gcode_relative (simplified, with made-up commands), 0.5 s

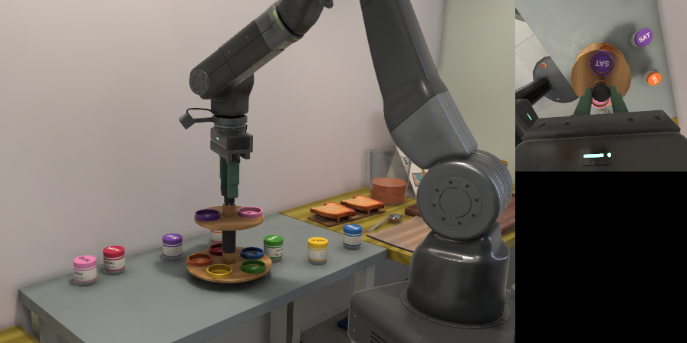R 496 201 981, 0 1 -100, 100 -6 0, 32. Camera -567 652 1309, 87 -42 -24, -43 -90 1

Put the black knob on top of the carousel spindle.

G91 G1 X-0.5 Y-0.3 Z-0.3 A0.0 B0.1 C-36.5 S22.5
